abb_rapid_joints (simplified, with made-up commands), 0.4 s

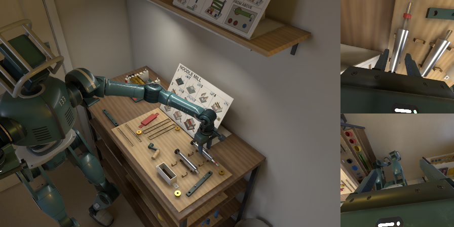R joints 129 70 -90 129 -55 109 -100, 281 -266 1114, -1 0 -100, -26 -97 0, 110. L joints 74 44 -70 45 -104 88 -17, 578 458 856, 1 0 -100, -27 -96 0, 42. Torso joints 362. Base. Camera 990 -342 1854, -47 60 -65, 79 61 0
T_ROB_R: MoveAbsJ [128.6,69.8,-90.1,128.9,-55.3,108.7,-100.1], v10, fine, tool0;
T_ROB_R: g_MoveTo 110.0;
T_ROB_L: MoveAbsJ [73.9,44.3,-69.6,44.7,-104.2,87.7,-16.9], v10, fine, tool0;
T_ROB_L: g_MoveTo 42.2;
Set_torso [362.1];
Set_base [0.0,0.0,0.0];

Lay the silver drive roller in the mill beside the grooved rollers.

T_ROB_L: MoveAbsJ [72.7,43.7,-69.8,43.5,-104.2,86.1,-17.5], v40, fine, tool0;
Set_base [0.2,0.0,0.0];
